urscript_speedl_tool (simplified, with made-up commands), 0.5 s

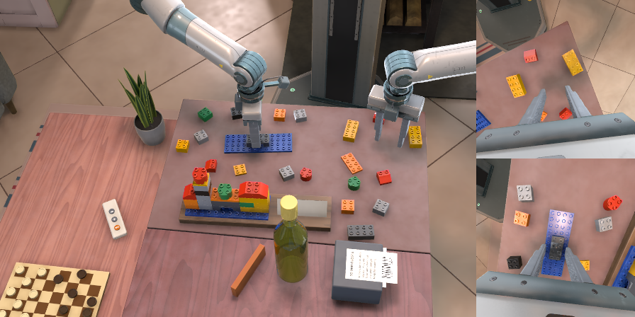R -73 1285 1048, 0 100 0, -3 0 -100, 50. L 285 1270 996, 0 100 0, 90 0 -43, 51. Base. Camera 1323, -8 80 60, 100 10 0

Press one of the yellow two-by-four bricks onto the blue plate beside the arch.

right: speedl(in_tool([-0.166, -0.028, -0.032, -0.01, 0.00, -0.56]), a=5)
right: rq_move(155)
left: speedl(in_tool([0.103, 0.094, 0.001, 0.01, 0.00, -0.59]), a=5)
left: rq_move(154)
set_base([0.000, 0.000, 0.000])
